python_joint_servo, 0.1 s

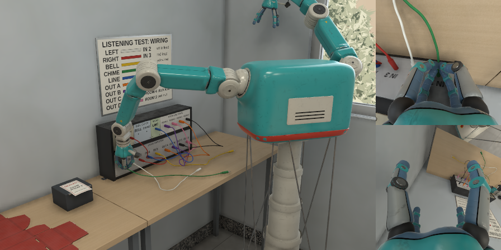R joints 136 28 -87 29 124 -114 -61, 477 -92 1448, 15 10 -98, -17 98 7, 126, tips 0 -73 123, 72 0 123, 0 72 123, -72 0 123. L joints 24 102 -86 85 149 -22 -62, 239 685 828, 25 -4 -97, -95 16 -26, 4, tips 0 7 121, 7 0 122, 0 -11 124, -12 0 124. Torso joints 509. Base. Camera -1316 776 1485, 93 -23 -29, -24 -97 -1
right.servo_j([2.373, 0.485, -1.524, 0.509, 2.163, -1.997, -1.072])
right.gripper.move(0.126)
right.move_thumb(0.000, -0.073, 0.123)
right.move_index(0.072, 0.000, 0.123)
right.move_middle(0.000, 0.072, 0.123)
right.move_ring(-0.072, 0.000, 0.123)
left.servo_j([0.418, 1.780, -1.508, 1.483, 2.603, -0.381, -1.080])
left.gripper.move(0.004)
left.move_thumb(0.000, 0.007, 0.121)
left.move_index(0.007, 0.000, 0.122)
left.move_middle(0.000, -0.011, 0.124)
left.move_ring(-0.012, 0.000, 0.124)
torso.move(0.509)
base.move(0.000, 0.000, 0.000)

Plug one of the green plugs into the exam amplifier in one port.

right.servo_j([2.372, 0.456, -1.529, 0.456, 2.156, -2.009, -1.096])
left.servo_j([0.430, 1.761, -1.501, 1.448, 2.599, -0.385, -1.075])
left.gripper.move(0.000)
left.move_thumb(0.000, -0.016, 0.102)
left.move_index(-0.027, 0.000, 0.089)
left.move_middle(0.000, 0.029, 0.086)
left.move_ring(0.028, 0.000, 0.087)
